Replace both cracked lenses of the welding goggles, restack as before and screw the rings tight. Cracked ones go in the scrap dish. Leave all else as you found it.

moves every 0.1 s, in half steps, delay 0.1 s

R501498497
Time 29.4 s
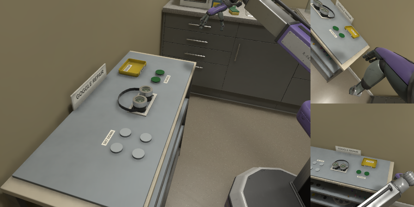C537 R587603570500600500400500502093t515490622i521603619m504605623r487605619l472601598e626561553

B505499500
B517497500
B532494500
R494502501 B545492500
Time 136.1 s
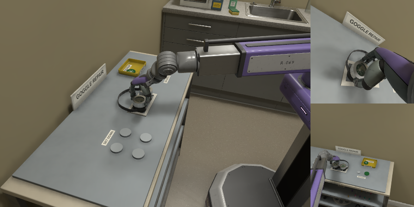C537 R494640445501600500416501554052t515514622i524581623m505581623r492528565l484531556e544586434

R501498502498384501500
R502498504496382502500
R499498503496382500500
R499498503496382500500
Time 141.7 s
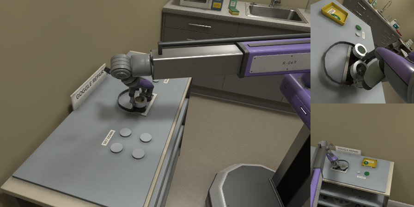C537 R494639445500600500560500580052t515514622i524580623m506581623r492529572l483531562e505587423

R503498501500400500500t503530492r500499496
R503498501501388502500r500499496l500500498
R503498501501384502500
R503498501499382503500r500500496l500500499
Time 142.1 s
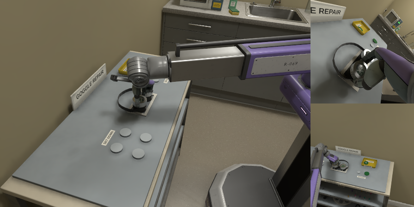C537 R494639445501600500506500600052t515514622i524580623m506581623r492528568l484531558e521587420

R501498502499382503500
R503498501499382503500
R503498501501382502500
R503498501499382503500t502529492i499484498m500484496r500501498
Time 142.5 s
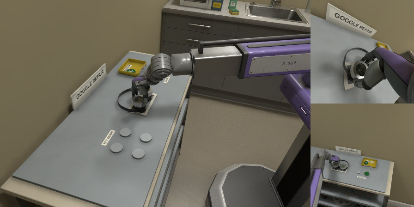C537 R494639445501600500435501576052t516514622i524580623m506581623r492528565l483531557e540586428

R501498502498384501500
R502498504498382501500
R501498502498382501500
R501498502496382502500t501527493i498484499m500485497r500500498
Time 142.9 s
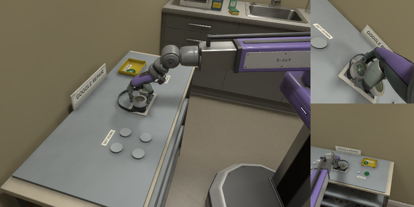C537 R494639445501600501401501510052t516514622i524581623m506581623r492529565l483531556e547586444

R501498502496382500500
R499498503496382500500t501526494m500486497
R499498503497382499500t501528493m500485497
R499498503497382499500t501529492i498483498m500484496
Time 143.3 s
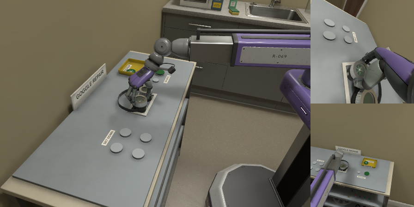C537 R494639445500600501421501439052t516514622i524581623m506581623r492529564l483531556e539586460

R501498502497382499500t500530492
R501498502497380499500i498482498
R500498500499384498500
R500498500499388498500
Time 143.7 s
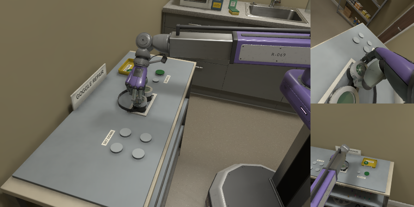C537 R494639445499600501485501401052t515514622i523581623m506581623r492529564l483531556e520587468

R500498500500400496500
R501498502500422496500
R500498500501448497500t500516497i499491499m500492498r500500499
R501498502499474498500t500499500i500499500m500499500r500500501
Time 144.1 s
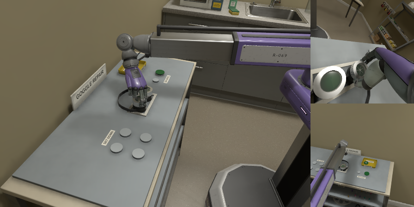C537 R494639445499600500547501412052t515514622i523581623m506581623r492529564l483531556e503587464

Ri500501500m500501500r499500500
R501496502t500499500r500500499
R501492502500510500500i500501500m500501500r500500499
R501490502500524500500t500499500
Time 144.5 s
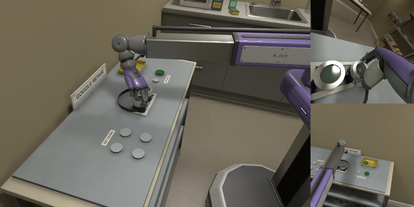C537 R494639445500600500557500418056t516512622i523583623m506583623r492528565l483531557e500587462

R503490501500552500500t499495500i500504500m500505500r500500501
R503494501500582500500i500505500m500505500r500500504l500499505
R503496501500606500500t500497500m500504500r499502509l499500508
R503498501500614500500i500501500m501501500l499500506
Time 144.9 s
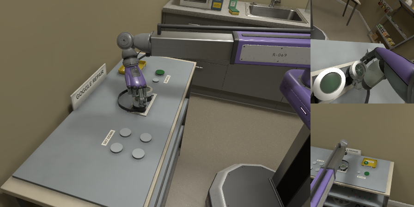C537 R494638445500600501531501405063t515508622i523587623m506586623r492528566l483530558e507586466

R503498501498618501500i500499500r499501504l499502508
R503498501499618503500t500501500r500501505l500502507
R504496500499618503500r500501503l500501503
R504496500501618502500r500501503l500501502
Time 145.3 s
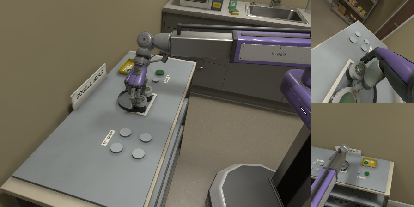C537 R494638445501600500458501409065t515507622i523587623m507588623r492530575l482531567e526586467

R504498500501618502500l500501502
R502498499501618502500
R502498499501618502500
R502498499501618502500
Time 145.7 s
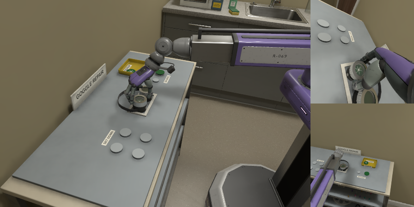C537 R494638445502600500407501463064t515508622i523587623m507588623r492531578l482532569e543585455

R502498499504616503500
R500498500504616503500
R500498500503618501500
R500498500503620501500
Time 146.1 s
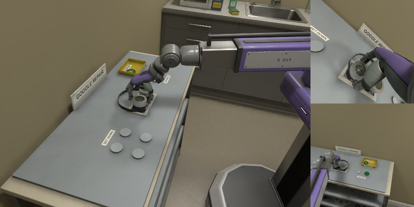C537 R494638445501600499407501536064t515508622i523587623m507588623r492531578l482533570e546585439

R500496500503620501500
R501496502503618501500
R501498502502618499500
R501498502501618497500
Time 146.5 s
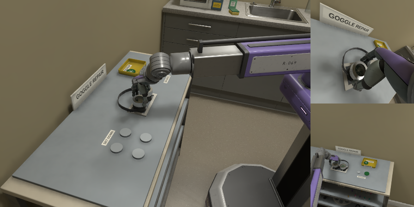C537 R494638445499600499458501591064t515508622i523587623m507588623r492531578l482533570e535585424

R500498500501618497500
R500498500501618497500
R501500502501604497500t500502499i500498500m500499500
R501502502501580497500t500509499i500495500m500495499r500500498l501500499
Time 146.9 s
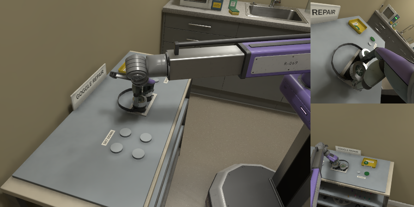C537 R494638445498600499532501595064t515508622i523587623m507588623r492531578l482533570e515585421

R503504501501548497500t500502500i500497500m500497500r499500500l500500501
Rt500502500i500495500m500495500
Rt500496500i500499500m500495500r500500501
R501500502
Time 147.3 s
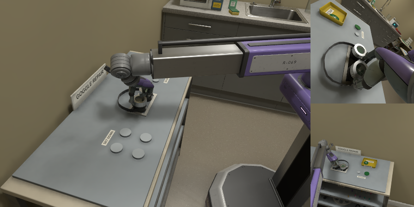C537 R494639445499600500565500576057t515512622i524584623m507584623r491531578l481532570e504586424

Rt500505500i500496500m500497500r500500499l501500500
Rt501518498i499490500m499492499r500499496l501499497
Rt502529494i499484499m499486497l502499496
R503498501t502529493i499484499m500485497r500499496
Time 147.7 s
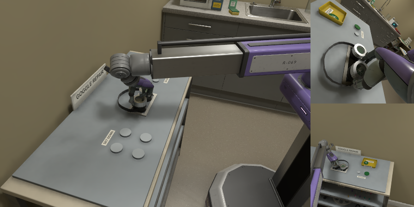C537 R494639445500600500565500576054t515512622i524581623m506582623r491531578l482532570e504587424

Rt502530492i499482498m500483496r500499496l502500496
R503498501500498500500r500499496l502500496
R503498501500482500500i498483498r500499496
R503498501500460500500r500499496l501499496
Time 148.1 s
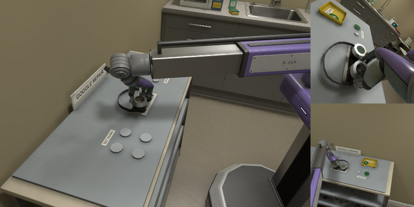C537 R494639445500600500565500576052t515514622i525580623m506581623r491530573l483531564e504587424

R503498501500432500500
R503498501500410500500r500499496l500499496
R503498501500394500500r500499496
R503498501500386500500
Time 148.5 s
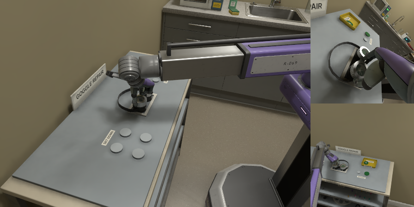C537 R494639445500600500533500595052t516514622i524580623m506581623r492529570l484530560e514587421

R503498501501382502500r500500496l500501499
R503498501499380503500
R503498501499380503500
R503498501499380503500
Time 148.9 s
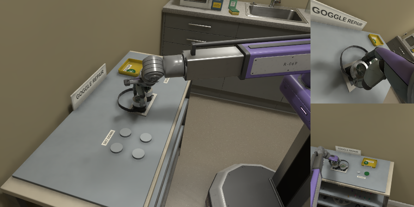C537 R494639445501600500460501592052t516514622i524580623m506581623r492528566l483531557e533586424

R504498503499382503500t501528492r500500497l501500500
R502498504499382503500
R502498504499382503500
R502498504499382503500
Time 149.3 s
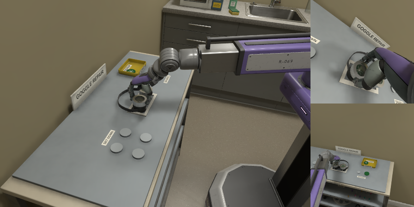C537 R494639445501600500408501538052t515514622i524580623m506581623r492528565l483531556e546586438

R500498504498382501500
R499498503498382501500t501527493m500485497r500501498
R499498503498382501500
R501498502498382501500
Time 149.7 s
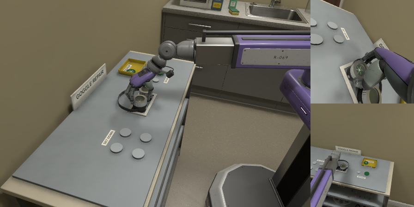C537 R494639445501600501407501464052t516514622i524580623m506581623r492528564l483531556e543586455

R499498503497382499500t501527493i498485499
R499498503497380499500t501526494m501486497
R499498503497380499500
R501498502497380499500t501527493i498484498
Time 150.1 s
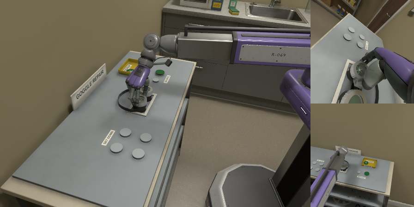C537 R494639445500600501457501410052t516514622i524581623m506581623r492529564l483531556e527586466

R500498500499386498500t501529492i497483498m500484496
R500498500499392498500
R501498502499412498500
R501498502499432498500
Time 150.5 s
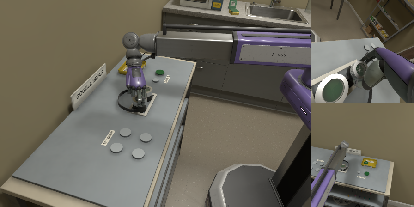C537 R494639445499600501529501404052t516514622i524580623m507581623r492529564l483531556e508586466

R501496502501462497500
hold
R500492500500496500500
R502490499
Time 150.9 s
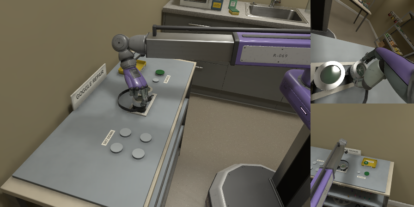C537 R494639445500600500557500418052t516514622i524580623m506581623r492529564l483531556e500586462

R503488501
R503490501
R501492502t501528493m500485497
hold
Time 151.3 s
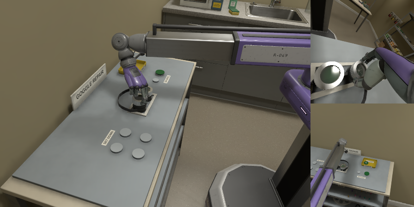C537 R494637445500600500557500418052t515514622i524580623m506581623r492529564l483531556e500585462

hold
hold
R503488501t501527493i498484499
R503478501500502500500
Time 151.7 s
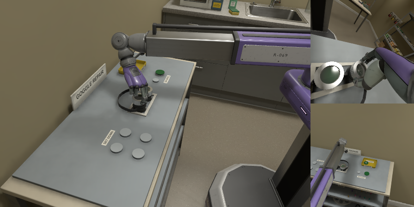C537 R494637445500600500557500418052t515514622i523580623m506581623r492529564l483531556e500585462

R508468498500508500500
R514468497500516500500t501529492i498483498m500484496
R528476492500534500500
R542490489500554500500
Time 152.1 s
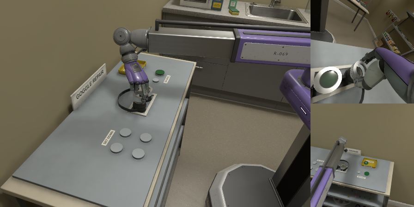C537 R495632445500600500552500414052t515514622i524580623m506581623r492529564l483531556e502581462

R557500484500576500500
R567504481500590500500
R572508478498596501500
R571518481498594501500
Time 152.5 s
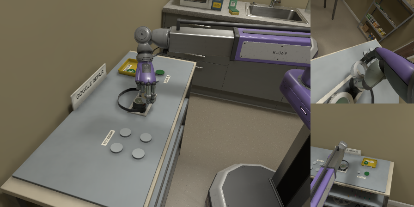C537 R506632442501600501505501400052t514514622i524580623m506581623r492529564l483531556e521580464

R560534485498578501500
R545548488500560500500
R528556492500536500500
R514554497501518502500t503530492
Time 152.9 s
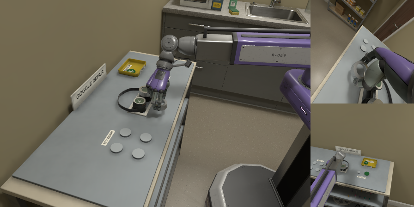C537 R516639438501600500457500410052t514514622i524580623m506581623r492529564l483531556e547585461

R504542500501506502500
R503528501t502523495i499487499m500488498r500500499
Rt500508499i499496500m500496499
R503504501t499500500i500501500m500501500r499500500l499500500
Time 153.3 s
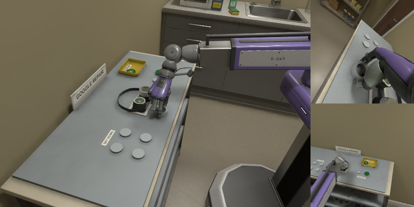C537 R517647438500600500453500412052t515514622i524580623m506581623r492529564l483531556e551592460

Rt500499500r499500500l499500500
Ri500501500m500501500r500500499l501500500
Rt500499500m500501500r501500500l501500500
Rt500498500i500503500m500503500
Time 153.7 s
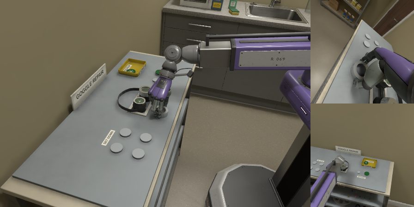C537 R517647438500600500453500412056t514512622i524582623m506583623r492529564l483531556e551593460

Rt500494499i500506500m500506500r500500503l500500502
Rt500496500m500504500r499500503l500500509
Rt501498500i500502500m500501500r499501509l500500507
Rl499501509
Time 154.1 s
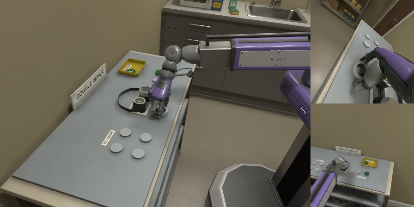C537 R517647438500600500453500412066t514507622i524588623m506588623r492529568l483531560e551593460

hold
Rt500501500r500501503
Rr500501503l500501502
Rl500501502
Rr499501503l500501504
R500494500
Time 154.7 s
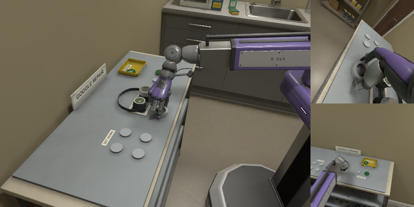C537 R517647438500600500453500412064t515508622i524587623m506587623r492531576l482532568e551593460

R500486500l500500502
R500472500500502500500t500504500m500497500
R501458502500504500500i500498500m500496500
R493450504500514500500
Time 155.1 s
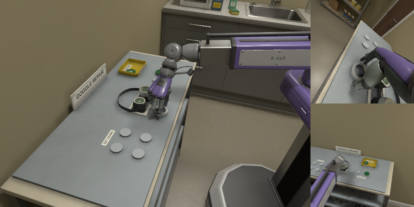C537 R517644438500600500453500412062t515509622i524587623m506586623r491531579l482532570e551591459

R483448507500530500500i500497500
R470456511500552500500t500499500i500501500
R460464514500572500500t500507499i500498500m500495499r500500498l501500499
R450474517500588500500t500499500i500501500m501500500r500500499l501500501
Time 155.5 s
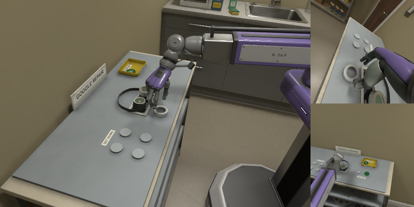C537 R513635440501600500433501425058t515511622i524585623m506583623r491531579l482532570e552583458

R441486517501602502500t500502500m500499500
R440494518501604502500t500511498i499495500m500495499r500499497l501500499
R443498516501600502500t500499500i500498500m500501500r500500499l500500501
R451498514501584502500
